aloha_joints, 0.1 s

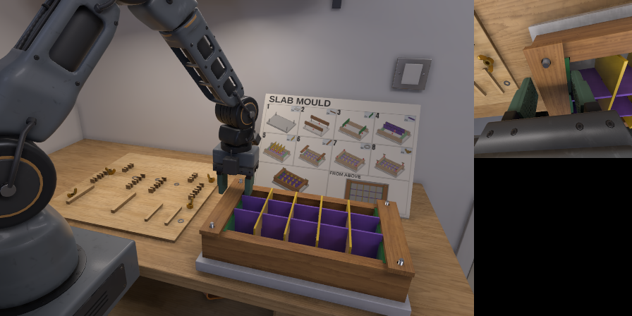R joints 28 32 110 0 38 -28, 439 -203 100, 0 0 -100, 0 -100 0, 52. Torso joints 578. Base. Camera -201 -400 463, 88 27 -39, 30 -96 1
[0.491, 0.550, 1.927, -0.003, 0.668, -0.492, 0.55, 0.578, 0.000, 0.000, 0.000]

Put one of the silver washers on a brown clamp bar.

[0.491, 0.547, 1.927, -0.003, 0.670, -0.493, 0.56, 0.578, 0.000, 0.000, 0.000]
